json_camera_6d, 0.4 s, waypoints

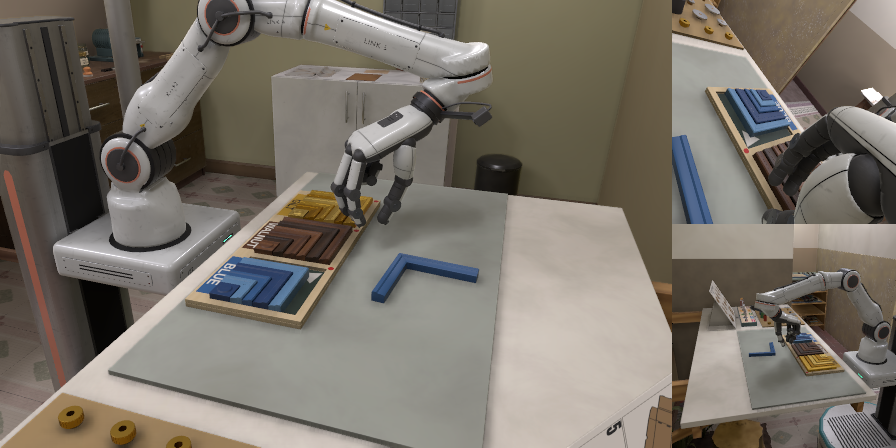R 62 -18 947, -12 91 40, -96 0 -28, 26, tips 21 43 177, 34 90 178, 9 90 178, -14 57 94, -30 56 84. Base. Camera 472, 0 -91 -42
{"arm": {"position": [0.062, -0.018, 0.947], "rotation": [0.256, 0.418, -0.872, -0.959, -0.001, -0.283], "gripper": 0.026, "thumb": [0.021, 0.043, 0.177], "index": [0.034, 0.090, 0.178], "middle": [0.009, 0.090, 0.178], "ring": [-0.014, 0.057, 0.094], "little": [-0.030, 0.056, 0.084]}, "base": [0.000, 0.000, 0.000]}

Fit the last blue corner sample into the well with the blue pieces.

{"arm": {"position": [0.119, 0.006, 0.922], "rotation": [0.728, 0.295, -0.619, -0.685, 0.265, -0.679], "gripper": 0.026, "thumb": [0.021, 0.043, 0.177], "index": [0.034, 0.090, 0.178], "middle": [0.009, 0.090, 0.178], "ring": [-0.014, 0.057, 0.094], "little": [-0.030, 0.056, 0.084]}, "base": [0.000, 0.000, 0.000]}
